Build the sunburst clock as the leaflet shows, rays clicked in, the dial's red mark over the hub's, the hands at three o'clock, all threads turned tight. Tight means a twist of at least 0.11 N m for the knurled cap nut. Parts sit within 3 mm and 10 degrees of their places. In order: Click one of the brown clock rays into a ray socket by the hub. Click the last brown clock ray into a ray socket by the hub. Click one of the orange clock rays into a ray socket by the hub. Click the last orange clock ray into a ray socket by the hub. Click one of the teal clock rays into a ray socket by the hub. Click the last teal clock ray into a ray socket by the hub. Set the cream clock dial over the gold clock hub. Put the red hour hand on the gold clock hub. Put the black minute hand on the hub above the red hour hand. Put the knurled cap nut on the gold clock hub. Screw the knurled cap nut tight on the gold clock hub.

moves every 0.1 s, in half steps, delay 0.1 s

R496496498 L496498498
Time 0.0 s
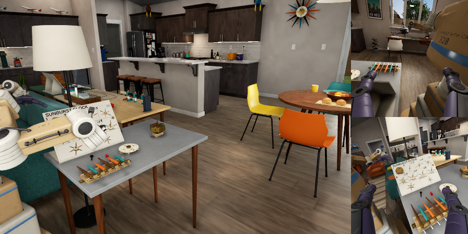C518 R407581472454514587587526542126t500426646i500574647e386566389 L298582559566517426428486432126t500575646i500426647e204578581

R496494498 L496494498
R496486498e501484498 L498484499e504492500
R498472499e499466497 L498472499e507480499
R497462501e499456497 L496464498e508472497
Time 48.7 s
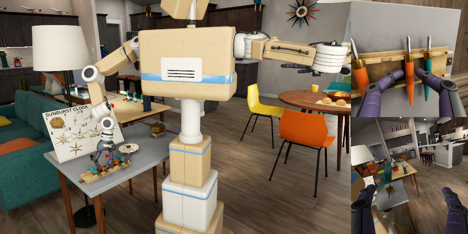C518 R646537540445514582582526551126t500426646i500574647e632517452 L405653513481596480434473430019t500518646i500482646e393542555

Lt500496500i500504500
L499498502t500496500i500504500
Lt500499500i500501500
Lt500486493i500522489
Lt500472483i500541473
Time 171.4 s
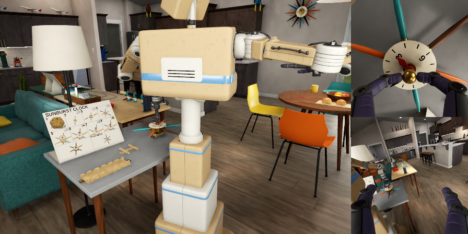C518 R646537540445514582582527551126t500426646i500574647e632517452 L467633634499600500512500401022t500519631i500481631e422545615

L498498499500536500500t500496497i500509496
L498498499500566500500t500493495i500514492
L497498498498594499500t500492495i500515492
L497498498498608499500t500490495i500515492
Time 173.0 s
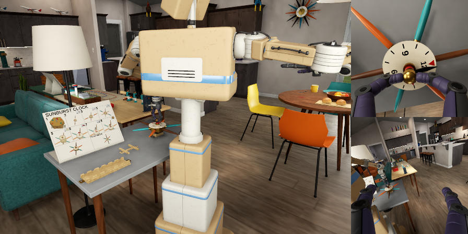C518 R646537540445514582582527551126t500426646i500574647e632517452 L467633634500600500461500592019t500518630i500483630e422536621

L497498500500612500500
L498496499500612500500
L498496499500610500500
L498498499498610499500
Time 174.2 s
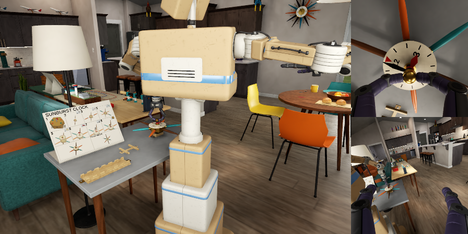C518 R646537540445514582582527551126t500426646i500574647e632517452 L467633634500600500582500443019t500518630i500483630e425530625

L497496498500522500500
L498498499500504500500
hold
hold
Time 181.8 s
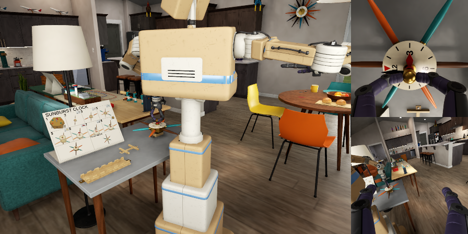C518 R646537540445514582582527551126t500426646i500574647e632517452 L467634634499600499577500437019t500518630i500483631e425530625

L498498499501464498500t500503500i500497500
L498498499501432498500t500504500i500495500
L498498499500406500500e500508497
L497500500500392500500
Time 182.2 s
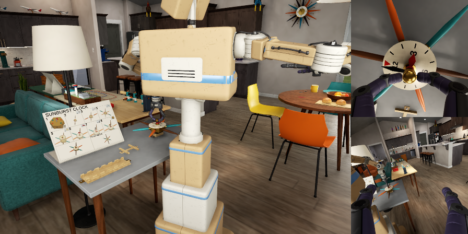C518 R646537540445514582582527551126t500426646i500574647e632517452 L466634634500600500595500470026t500522630i500479631e425531624

L498500499502390501500
L498498499502390501500
L498498499501390498500
L498498499501390498500
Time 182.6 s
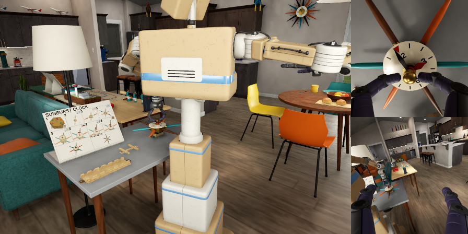C518 R646537540445514582582527551126t500426646i500574647e632517452 L466634634500600500581500558029t500522630i500477631e423534623

L498498499500390500500e500506497
L498498499500390500500
L498498499502388501500
L498498499502390501500
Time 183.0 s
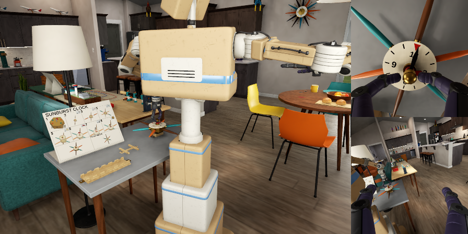C518 R646537540445514582582527551126t500426646i500574647e632517452 L467634634500600500522500598029t500523630i500477631e423535621

L498498499500390500500
L498498499500390500500
L496498499500390500500
L498498499501390498500
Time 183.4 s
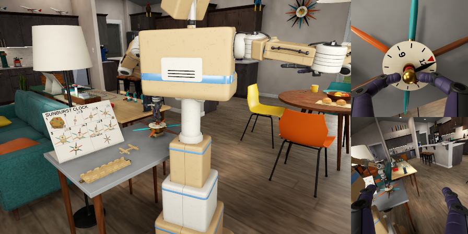C518 R646537540445514582582527551126t500426646i500574647e632517452 L467634634500600500434500575029t500523630i500477631e422538620

L497498498500390500500
L498498499500392500500e501506498
L498498499502390501500
L498498499502390501500
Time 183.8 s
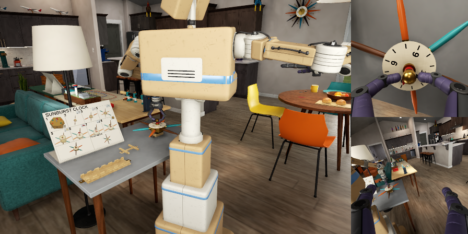C518 R646537540445514582582527551126t500426646i500574647e632518452 L467634634500600500401500513029t500523630i500477631e422540619

L498500499500388500500
L498500499501388498500
L498498499501388498500
L498498499500392500500
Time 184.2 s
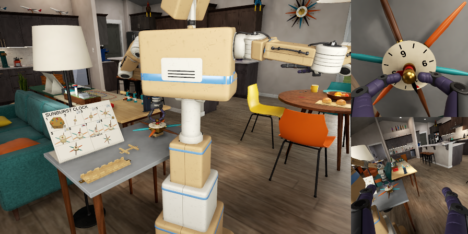C518 R646537540445514582582527551126t500426646i500574647e632518452 L467634634500600500431500427029t500523630i500477631e421543617

L497498498500390500500
L497498498502390501500
L497498500502396501500e501504496
L498498499500434500500
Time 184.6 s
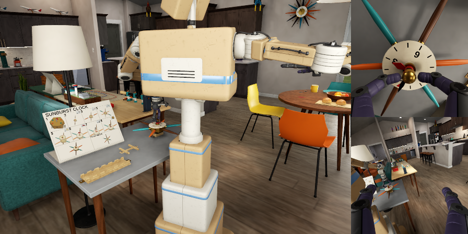C518 R646537540445514582582527551126t500426646i500574647e632517452 L466634634499600500495500400029t500523630i500477631e422545615

L498498499501476498500
hold
L497498500500500500500
hold
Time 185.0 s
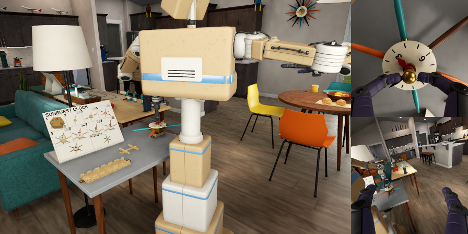C518 R646537540445514582582527551126t500426646i500574647e632517452 L466634634500600500515500401029t500523630i500477631e422545615

L498498499
Lt500493500i500506499
L498498499500504500500
L498498499500508500500
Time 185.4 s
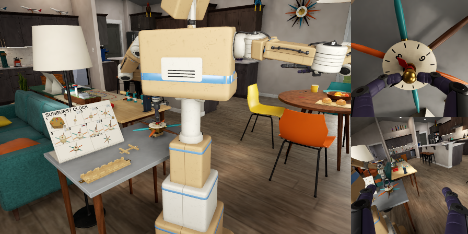C518 R646537540445514582582527551126t500426646i500574647e632517452 L466634634499600500513500401021t500518631i500480631e422545615

L498498499500518500500t500499498i500505498
L497498500500534500500t500492494i500516491
L497498500500566500500t500485490i500525484
L498498499498594499500t500487492i500521487
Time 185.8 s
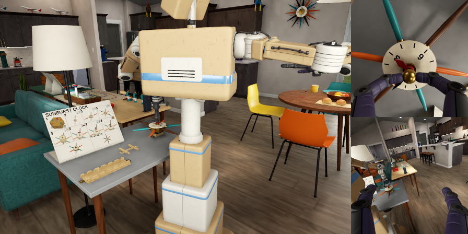C518 R646537541445514582582527551126t500426646i500574647e632517452 L466634634499600500485500401019t500518629i500482630e422544616

L498498499498606499500t500490495i500516492
L498498499500610500500t500489494i500518490
L498498499500608500500t500487492i500521487
L498498499498608499500t500485491i500523485
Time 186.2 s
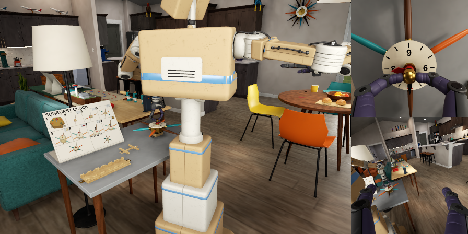C518 R646537540445514582582527551126t500426646i500574647e632517452 L467634635499600500418499442019t500518629i500482630e422542617

L497498498498608499500t500484490i500526483
L497496498500608500500
L497496498500608500500t500482489i500527482e503484512
L497498498500608500500
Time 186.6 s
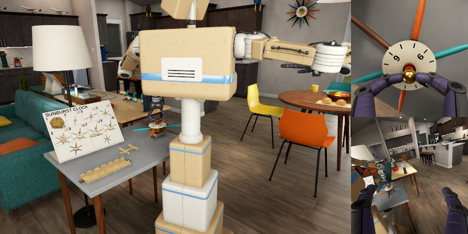C518 R646537541445514582582527551126t500426646i500574647e632517452 L467634635500600500405500530019t500517629i500482630e422540619

L497498498500608500500
L497498498500608500500
L497498498500610500500
L497498498500608500500
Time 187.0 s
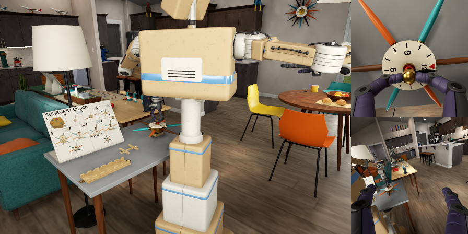C518 R646537540445514582582527551126t500426646i500574647e632517452 L467634635500600500456500590019t500517629i500482630e422537620

L497498498499608502500
L497498498499610502500
L497496498498608499500
L497496498498608499500e503484510
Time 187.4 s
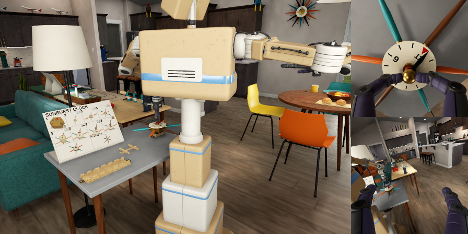C518 R646537540445514582582527551126t500426646i500574647e632517452 L467634635500600500535500594018t500517630i500482630e423536621

L497498498500610500500
L496498499500606500500
L496496499500592500500
L496498499500580500500
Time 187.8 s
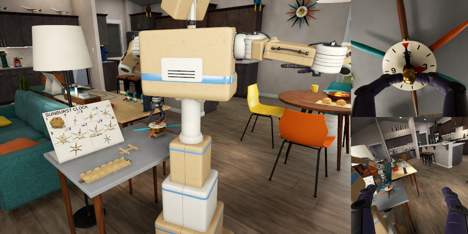C518 R646537540445514582582527551126t500426646i500574647e632518452 L467634634499600500589500546018t500517630i500482630e424533623

L496498499500570500500
L496498499500570500500
L496498499498570499500
L496498499498570499500
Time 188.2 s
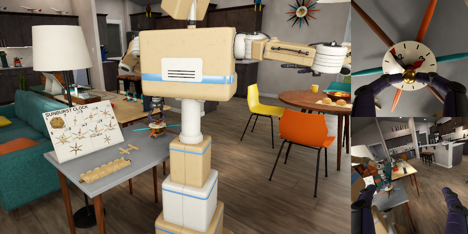C518 R646537540445514582582527551126t500426646i500574647e632518452 L467634634500600500600500495018t500517630i500482630e424532624

L496498499500570500500
L496496499500570500500e507486508
L496496499500572500500
L497498500500566500500
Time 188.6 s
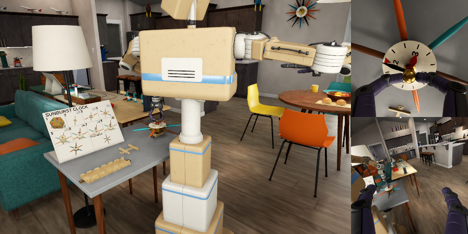C518 R646537540445514582582527551126t500426646i500574647e632517452 L467634634500600500587500451018t500517630i500483630e425530625

L497496500500542500500
L497496500500516500500
L498498499500496500500
hold
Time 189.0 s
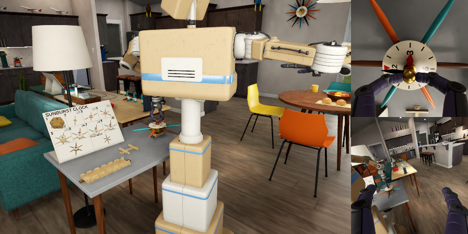C518 R646537540445514582582527551126t500426646i500574647e632517452 L467634634499600500579500438018t500517630i500482630e426529626

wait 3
Lt500487492i500521488
Lt500496498i500507497
L498500499t500501500i500499500
Lt500504500i500497500
Lt500505500i500495500
Lt500514500i500487500
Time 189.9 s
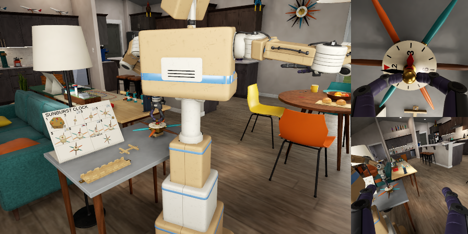C518 R646537540445514582582527551126t500426646i500574647e632517452 L467634634499600500579500438023t500520630i500480631e426529626

Lt500511500
Lt500507500i500493500
Lt500501500
hold
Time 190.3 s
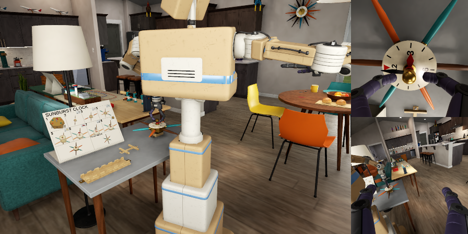C518 R646537540445514582582527551126t500426646i500574647e632517452 L467634634499600500579500438046t500531630i500469631e426529626

hold
hold
L496494499
L497484498
L496470489
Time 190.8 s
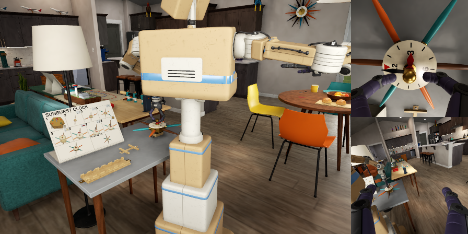C518 R646537540445514582582527551126t500426646i500574647e632517452 L466633634499600500579500439045t500531630i500469631e425529625

L493458464
L491446437
L487442410
L483444395
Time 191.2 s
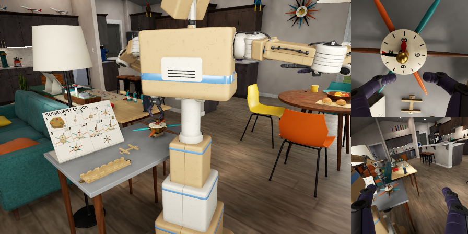C518 R646537540445514582582527551126t500426646i500574647e632517452 L465622622500600500579500438045t500531630i500469631e419524623

L482452400
L486462415
L490474441
L493484467
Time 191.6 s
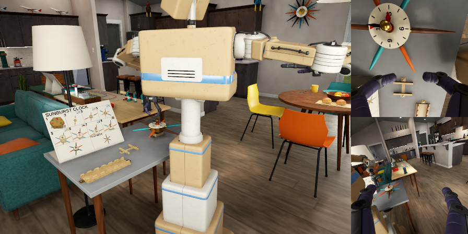C518 R646537540445514582582527551126t500426646i500574647e632517452 L462614603500600500579500438045t500531630i500469631e417524622

L495494483
L497498495
hold
hold
hold
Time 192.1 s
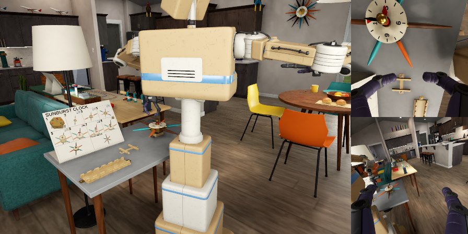C518 R646537540445514582582527551126t500426646i500574647e632517452 L462613602499600499579500438045t500531630i500469631e417524622

hold
L498500499
hold
L497500498
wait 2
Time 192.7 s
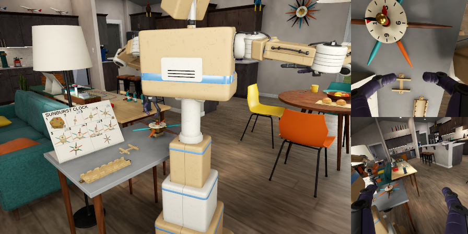C518 R646537540445514582582527551126t500426646i500574647e632517452 L462613602499600499579500438045t500531630i500469631e417524622

hold
hold
hold
hold
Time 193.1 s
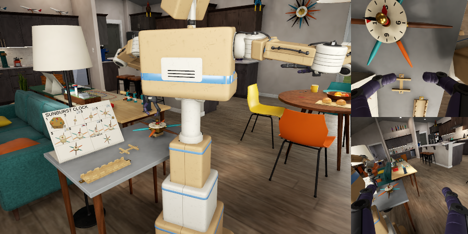C518 R646537540445514582582527551126t500426646i500574647e632517452 L462613602499600499579500438045t500531630i500469631e417524622

hold
hold
hold
hold
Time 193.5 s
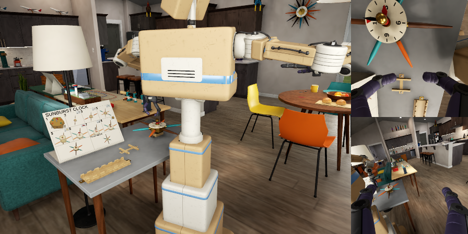C518 R646537540445514582582527551126t500426646i500574647e632517452 L462613602499600499579500438045t500531630i500469631e417524622

done
